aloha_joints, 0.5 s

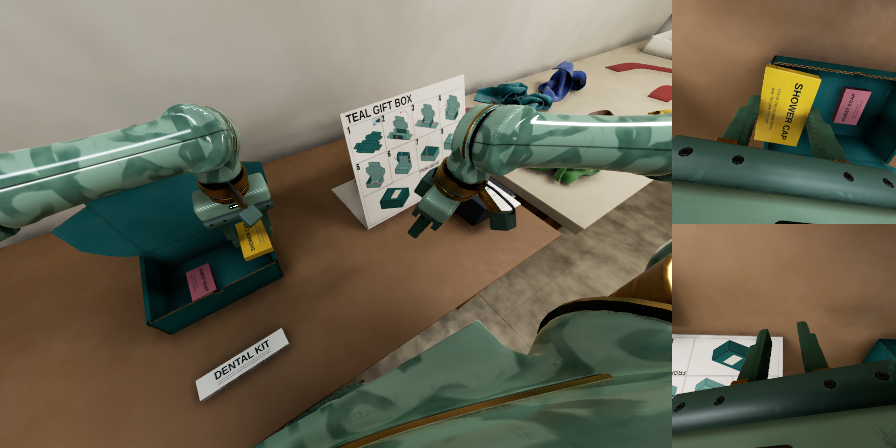R joints 91 85 -85 144 110 -97 64, 348 -303 157, 16 7 -99, -41 91 -1, 31. L joints 100 13 -93 93 123 -104 112, 473 6 148, -1 -2 -100, -1 100 -2, 53. Torso joints 279. Base. Head -25 52. Camera 160 -30 526, 56 -26 -79, -42 -91 0
[1.742, 0.233, -1.630, 1.618, 2.146, -1.809, 1.963, 0.48, 1.587, 1.475, -1.476, 2.505, 1.922, -1.687, 1.125, 0.28, 0.279, 0.000, 0.000, 0.000, -0.435, 0.908]

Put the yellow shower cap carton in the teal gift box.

[1.744, 0.225, -1.633, 1.615, 2.148, -1.811, 1.968, 0.43, 1.585, 1.486, -1.476, 2.506, 1.917, -1.678, 1.112, 0.28, 0.279, -0.003, 0.057, 0.117, -0.433, 0.908]
